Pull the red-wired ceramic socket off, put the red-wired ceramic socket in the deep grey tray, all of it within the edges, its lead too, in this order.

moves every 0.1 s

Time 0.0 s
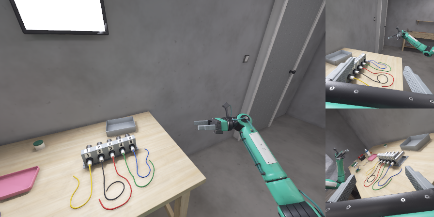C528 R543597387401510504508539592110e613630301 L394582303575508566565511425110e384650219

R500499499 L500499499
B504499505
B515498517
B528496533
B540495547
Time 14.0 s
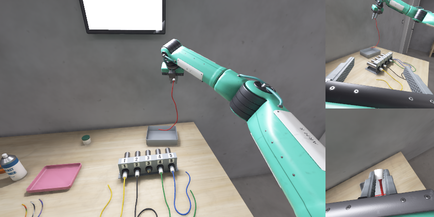C528 R518558438511581558598500482019e569543339 L394582302575508566565511425110e385650218

hold
hold
hold
hold
hold
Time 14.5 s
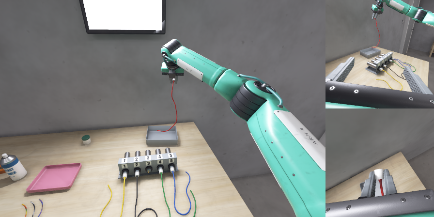C528 R518558438511581558598500481019e569543339 L394582302575508566565511425110e385650218

R500501499
R497504500500499500500
R493510501500498500500
R489514501500497500500
R484519502500496500500
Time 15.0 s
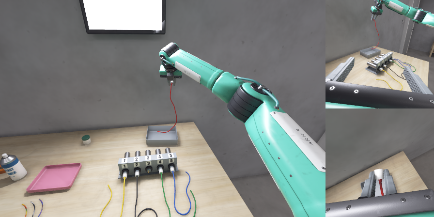C528 R514562439509581558599500484019e567545339 L394582302575508566565511425110e385650218

R479524503500495500500
R474528503499493500500
R470531504499492500500
R468533503499490500500
R467536502499489501500
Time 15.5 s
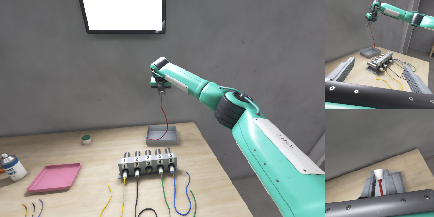C528 R501577441503582557600500496019e558553341 L394582302575508566565511425110e385650218

R469538502499488501500
R471539501498486500500
R474541498498485500500
R480542496498486500500
R489542496499486500500
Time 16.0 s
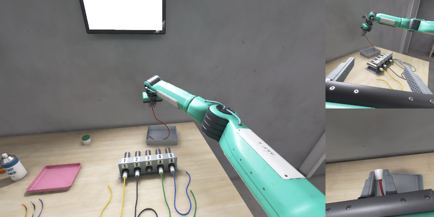C528 R483602442488584552597500524019e549564341 L394582302575508566565511425110e385650218

R494542494499486500500
R500542492498487500500
R505540492498489500500
R507539492499490500500
R508537493499492500500
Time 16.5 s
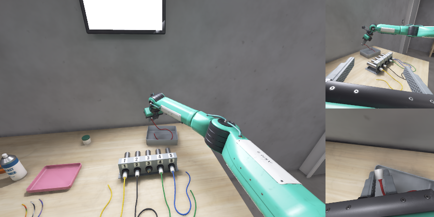C528 R483625438477586546589500546019e555578341 L394582302575508566565511425110e385650218

R508534494499494500500
R508532494499495499500
R506529495499496499500
R504524497500498500500
R503520498
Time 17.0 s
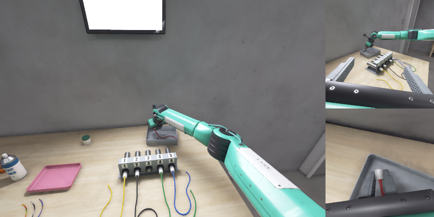C528 R485642436474587543585500553019e557587340 L394582302575508566565511425110e385650218

R502516498
R501511498
R502506499
hold
hold
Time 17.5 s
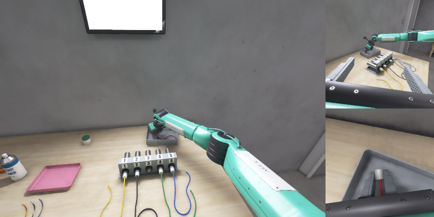C528 R486648436474586543585500553019e557590339 L394582302575508566565511425110e385650218

hold
R501499499
R501499499500500500510
R501499498500500500507
hold
hold
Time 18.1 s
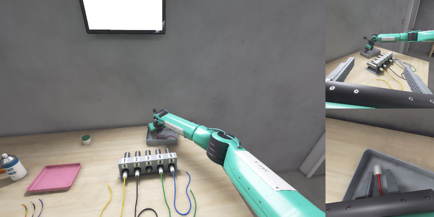C528 R486648436474587543585500553026e557590339 L394582302575507566565511425110e385650218

R501499499500500500505
hold
R501497499
R502492498
R503484497
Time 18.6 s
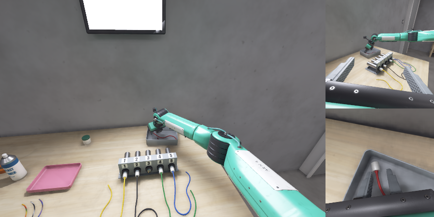C528 R486646436474587543585500553031e557589339 L394582302575507566565511425110e385650218

R504472494
R505462491500500501505
R507456486
R509453480500500500526
R511453474
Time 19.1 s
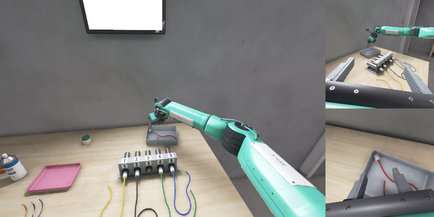C528 R489624429474586543585500553058e569580341 L394582302575507566565511425110e385650218

R512456471499499500513
R511462472
R510467475
R507476481
R505485488
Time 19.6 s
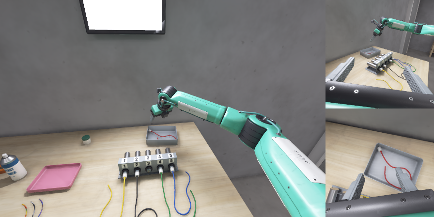C528 R494607416473586543584500554069e583572340 L394582302575507566565511425110e384650218

R502493494
hold
hold
hold
hold
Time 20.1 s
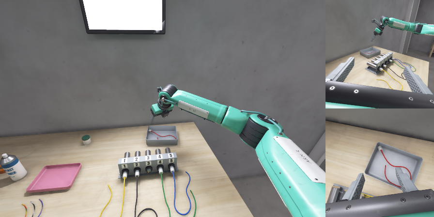C528 R494606415473587542584500554069e584571340 L394582302575508566565511425110e385650218

hold
hold
hold
hold
hold
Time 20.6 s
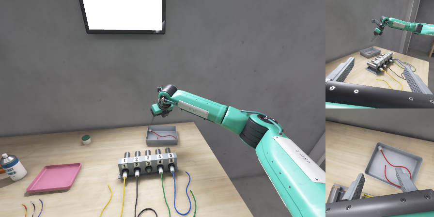C528 R494606415473587542584500554069e584571340 L394582302575508566565511425110e385650218

done
